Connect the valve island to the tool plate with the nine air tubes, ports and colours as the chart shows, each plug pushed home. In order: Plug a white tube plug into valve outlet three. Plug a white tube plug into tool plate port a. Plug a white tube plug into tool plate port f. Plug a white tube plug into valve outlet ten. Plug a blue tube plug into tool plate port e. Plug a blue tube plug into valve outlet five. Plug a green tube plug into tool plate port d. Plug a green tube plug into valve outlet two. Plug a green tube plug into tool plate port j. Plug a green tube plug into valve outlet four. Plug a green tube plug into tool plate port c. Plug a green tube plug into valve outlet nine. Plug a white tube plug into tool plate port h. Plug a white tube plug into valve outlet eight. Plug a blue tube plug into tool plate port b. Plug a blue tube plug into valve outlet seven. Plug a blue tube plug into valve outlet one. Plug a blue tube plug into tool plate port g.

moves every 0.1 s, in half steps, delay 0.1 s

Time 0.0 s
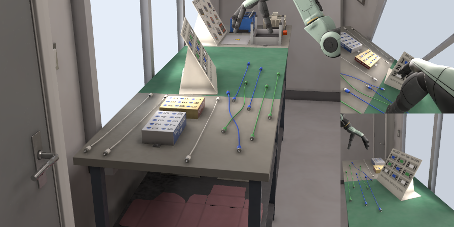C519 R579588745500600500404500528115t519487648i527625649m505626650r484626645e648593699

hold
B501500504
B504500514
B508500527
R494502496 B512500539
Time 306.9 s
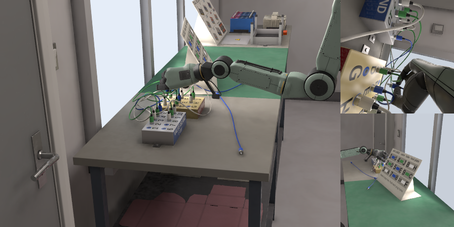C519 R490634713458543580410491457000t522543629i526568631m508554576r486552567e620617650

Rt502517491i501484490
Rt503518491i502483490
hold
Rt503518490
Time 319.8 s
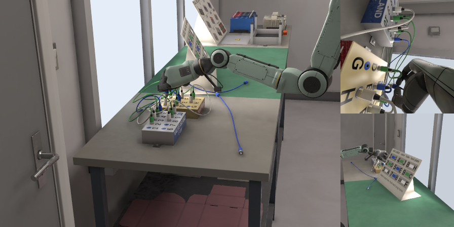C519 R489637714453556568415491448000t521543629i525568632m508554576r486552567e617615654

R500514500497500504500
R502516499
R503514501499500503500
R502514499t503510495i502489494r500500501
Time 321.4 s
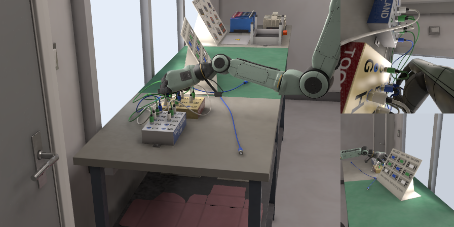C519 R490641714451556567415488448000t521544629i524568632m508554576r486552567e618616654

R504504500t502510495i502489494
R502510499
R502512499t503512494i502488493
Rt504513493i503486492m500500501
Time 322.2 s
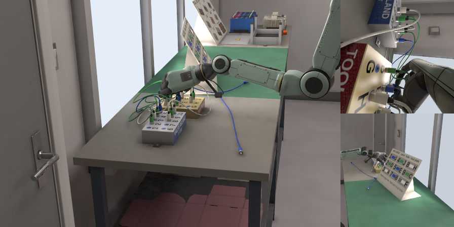C519 R490642714451556567415488449000t520544629i525569632m508554576r486552567e618616654

Rt505518490
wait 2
R502506499
R501508497
R500508496
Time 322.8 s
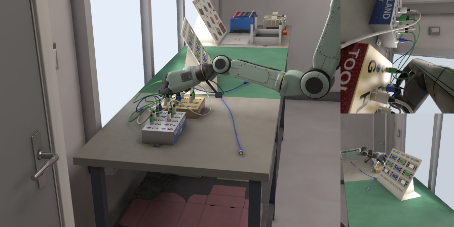C519 R490642714451556567415488449000t520544629i524569632m508554576r486552567e619616654

R502510495
R502510495
R500510496
R500510496
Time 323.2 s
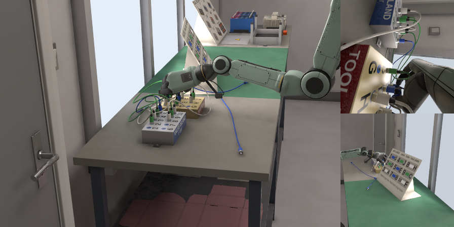C519 R490642714451555567415488449000t519544629i524569632m508554576r486552567e619616654

hold
hold
hold
R503516496
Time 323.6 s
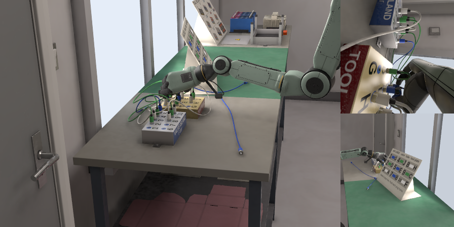C519 R490642714451555567415488448000t519544629i524569632m508554576r486552567e619616653

R504522498
R504522498
R504520498
hold
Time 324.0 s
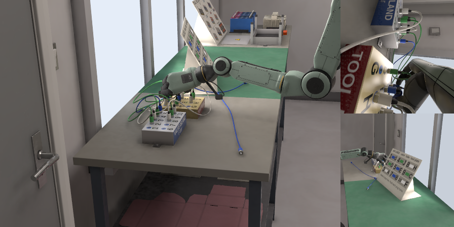C519 R490643713451555568415487449000t519544629i524569632m508554576r486552567e619616653

hold
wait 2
R501520497
R501522497
R501526497
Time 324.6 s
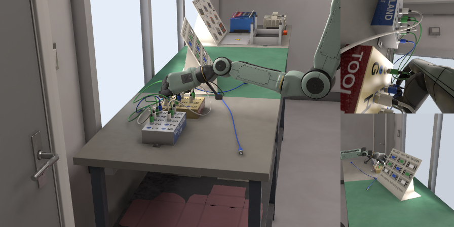C519 R490643713451555568415487449000t519544629i524569632m508554576r486552567e619616653

R501530497
R501534497
R501534497
hold
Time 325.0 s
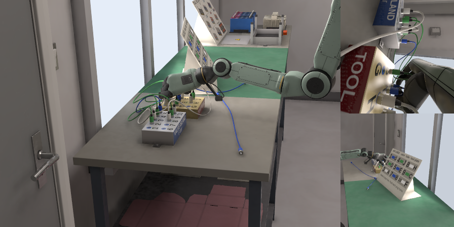C519 R490644713451555568415487449000t518544629i524569632m508554576r486552567e619616653

hold
hold
hold
R499514498
R498502496i504481488
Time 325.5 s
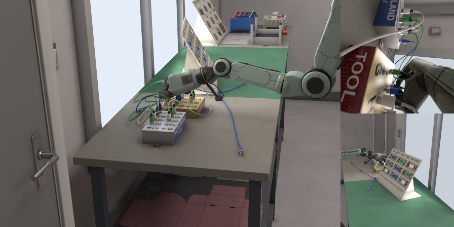C519 R490644713451555567415487449000t518544628i524569632m508554576r486552567e619616653

R496500497t506512493i503487491m500499503r500499503
R498500496t504502498i501498496m500498509r500497508
Rt503494500i499506498m500500509r500499508
Rt503493500i499508499m500500507r500498508
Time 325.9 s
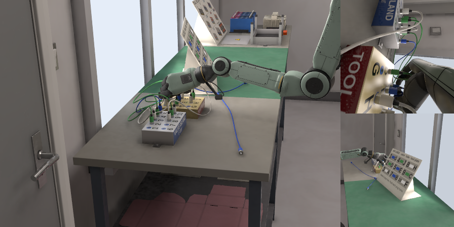C519 R490644713451556567415488448000t520543629i525569631m508553580r486550571e619616654

Rt502493500i498507500m500500506r500499505
Ri499505500
Rt502496500
Rt503497501
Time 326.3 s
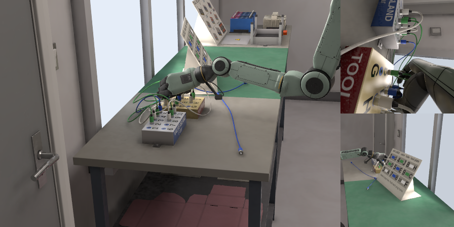C519 R490643713451556567415488448009t521537628i523577630m508552589r487549579e619616653

Ri500499500
R501504502i500498501
hold
R503502501t502499501i500498500
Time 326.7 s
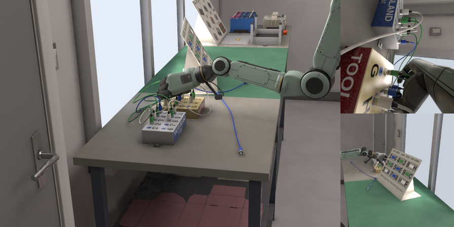C519 R490643713451556567415489448010t522536628i523578630m508552589r487549579e618616653

R505486497
R508468494i500498499
R513446490498502501500t500499501
R518432492497508499500
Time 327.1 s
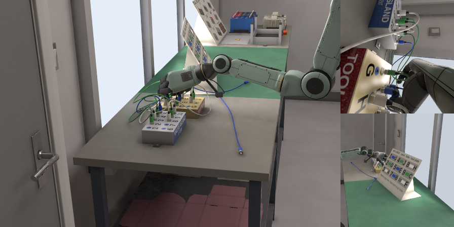C519 R491640712451556567415488448009t525536629i523576631m508552589r487549579e619616653

R530442508490520493500t498501500i500501500
R541460527482534491500t499499499i500503500
R551472542477544489500t499498499i500504500
R557476551473552489500
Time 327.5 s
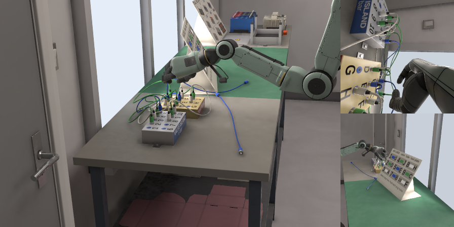C519 R498628714464563569408488462010t523536629i524576630m508552589r487549579e620616653

R559478552472556491500
R562482553472556493500
R562484553471556496500
R561486551472556497500
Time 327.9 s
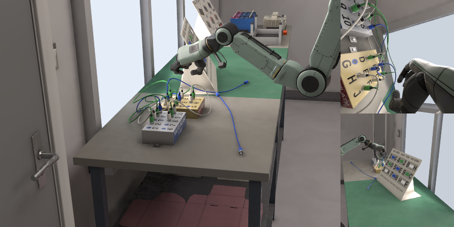C519 R513624725495579562400491503013t522534629i524579630m508552589r487549579e615615656

R563486550474558501500
R562490548475558503500
R563494546477558507500
R562498544477558508500
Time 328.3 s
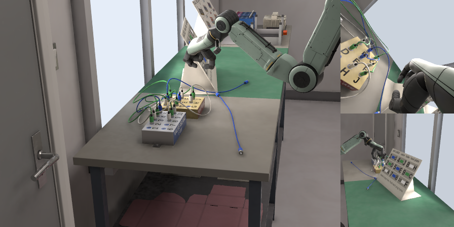C519 R527622735516590541411495546013t522534629i524579630m508552589r487549579e610612661

R562504542480558509500
R562510539483558510500
R559514536486558513500
R553516533489558514500
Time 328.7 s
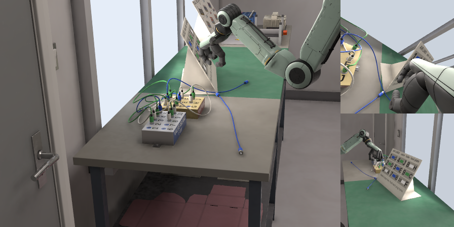C519 R542623744521596517440499580013t522534629i524579630m508552589r487549579e609611667

R547518531492560515500
R543518531492560517500
R540518530495558518500
R539518531499558516500
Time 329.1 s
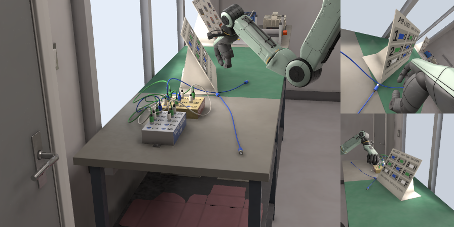C519 R552627750512599501482501598013t522534629i524579630m508552589r487549579e611611670

R536516530501558517500
R536516530504558518500
R533516529506556517500
R531518528508556516500
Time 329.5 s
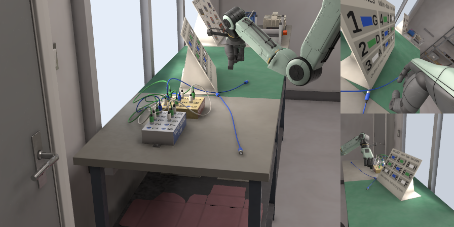C519 R560631757497600499527502596013t522534629i524579630m508552589r487549579e612610672

R529516529512558516500
R529516529514558516500
R529516529515558513500
R526516528517558512500
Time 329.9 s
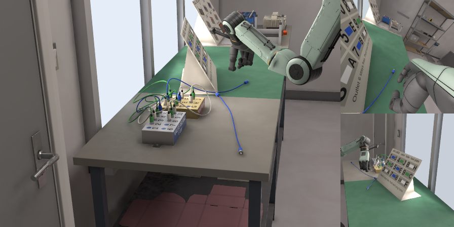C519 R566635764485598510566502575013t522534629i524579630m508552589r487549579e612610673

R526516528518558509500
R526516528519558507500
R524516528520556506500
R522518529521554503500
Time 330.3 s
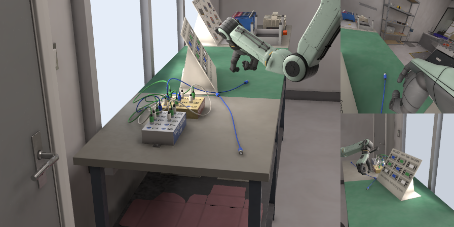C519 R572638771487594530592501539013t522534629i524579630m508552589r487549579e609608677

R521522530521550501500
R518528529516542501500
R512532525511528499500
R506530522506514499500
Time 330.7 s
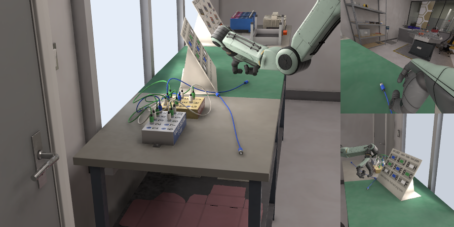C519 R577643779499589547600500502013t522534629i524579630m508552589r487549579e604603683

R502516510
R501504502500502500500
hold
hold
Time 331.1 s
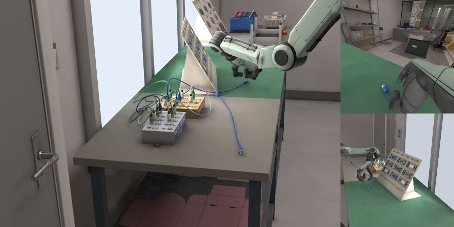C519 R578648782503587549600499495013t522534629i524579630m508552589r487549579e602600686

R502510514499502503500
R505520529499504503500
R506526537500504500500
R505530535500504500500
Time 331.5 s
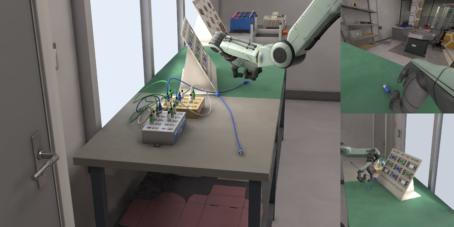C519 R579650785503587548600500493013t522534629i524579630m508552589r487549579e601598689

R504528527498504501500
R502524519
R503520512
R502518508501500502500
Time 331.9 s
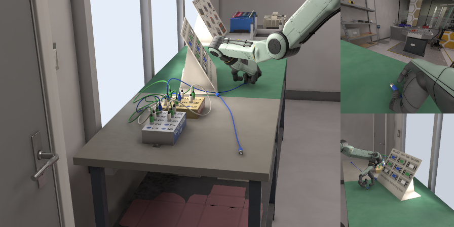C519 R580656791505588548600500491013t522534629i524579630m508552589r487549579e598592696

R500514504
R501512502
hold
hold
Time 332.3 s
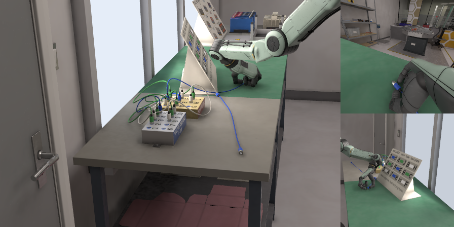C519 R580660793504588548600501490013t523534628i524579630m508552589r487549579e597590698

Ri499500500
Rt500503500i500497500
Rt499505500i500496500
Ri500496500
Ri500496500
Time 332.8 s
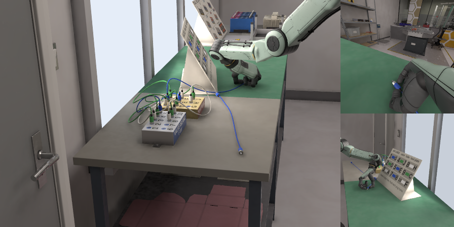C519 R580660792504588548600501491008t523537628i523576630m508552589r487549579e597591698

Ri501496500
Ri501496500
Rt500502500i501495500
Rt500500499i500498499
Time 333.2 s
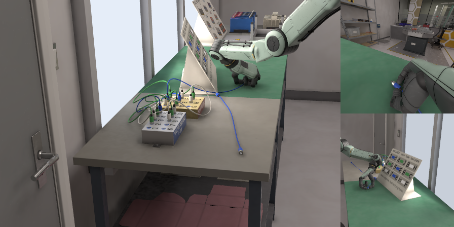C519 R580660793504588548600501491005t522538628i524572630m508552589r487549579e597591698

Rt501507497i501493496m500500497r500500498
Rt501513494i502488493m500500496r500500496
R500496500t501513494
R500488500t501509497i501492497m500500496r500500497
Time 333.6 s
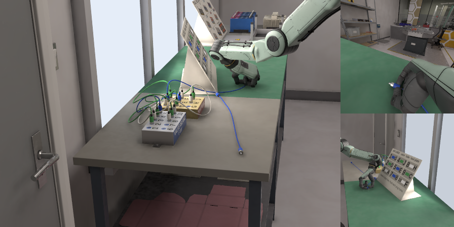C519 R580660792504588548600501491000t522542626i525568629m508553586r487549576e597591698

R500478500t502505500i501495499m500500496r500500497
R500468500t502505499m500500496r500500497
R500470500i501495497m500500496r500501497
Rt501507498i501492497m500500496r500501497
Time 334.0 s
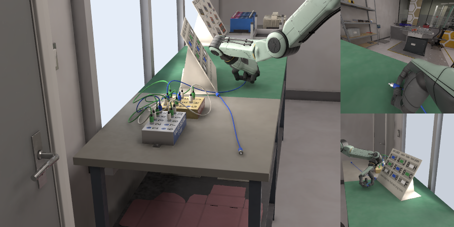C519 R580654793504588548600501491000t522542628i525569630m508553581r487549573e598592697

R500498500r500501497
Rm500501497r500501497
Rt502508497
Rm500501498r500501498
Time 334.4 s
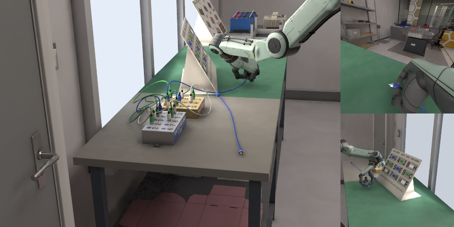C519 R580653793504588548600501491000t522542628i524568631m508553577r486550569e598592697

hold
R495494494498496501500
R487482482496486500500
R479472470493476499500
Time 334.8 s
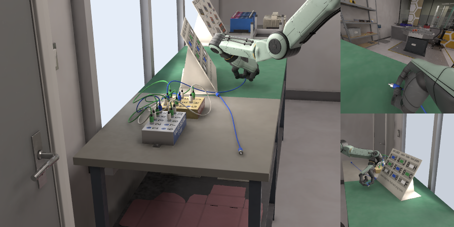C519 R579652792502588547600501493000t522542628i524568631m508554576r486551567e599593696

R472464458491468500500i502492495r500501500
R468460455491464500500t502511495i502490494
R461454450489458496500t502512494i502488493
R451448443487452495500t503514493i502487492
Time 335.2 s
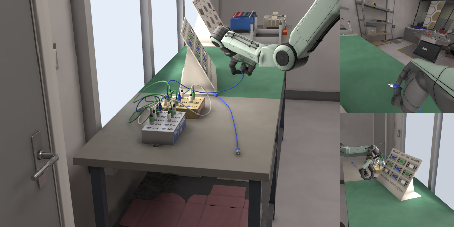C519 R572644782492591540598501519000t522542628i525568631m508554576r486552567e603601686

R445442439485448496500t503516492i503485491
R440436438486442493500
R435434436487440491500i503484490
R432434439487440491500t503516492
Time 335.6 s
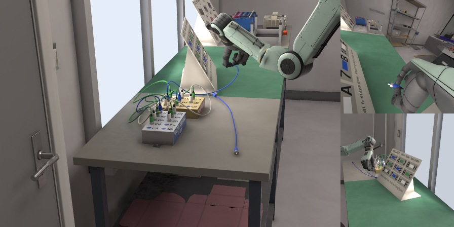C519 R559630768483595525582500557000t522543628i527568631m508554576r486552567e605606677

R429434443488440488500
R424434445490440487500
R418434448492440488500
R414434452492440488500
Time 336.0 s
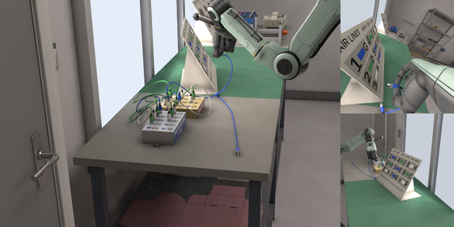C519 R543616754484598509548499588000t522543628i528568631m508554576r486552567e600605674

R411434456494440487500
R405434463497440488500t504516491
R400436465499442487500
R398440466499442487500
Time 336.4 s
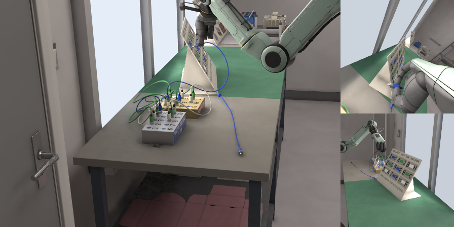C519 R523601744493600501503499600000t522543628i528568631m508554576r486552567e589599676

R396446462500442487500
R397452455504442485500
R400462443508442483500
R405474434511444482500
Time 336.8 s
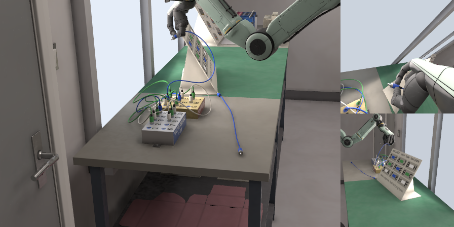C519 R501590734506600503459500591000t522543628i528568631m508554576r486552567e575587677

R409484423517446479500t505517491
R416496414521448479500
R422508404524450480500
R430518398527452478500
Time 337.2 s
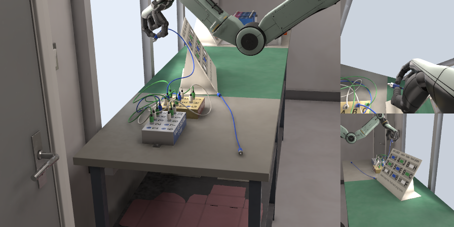C519 R482587717518596521426499567000t522543628i528568631m508554576r486552567e565580668

R438528392531452481500
R449536387534454484500
R463538387536454488500
R476540392535452490500
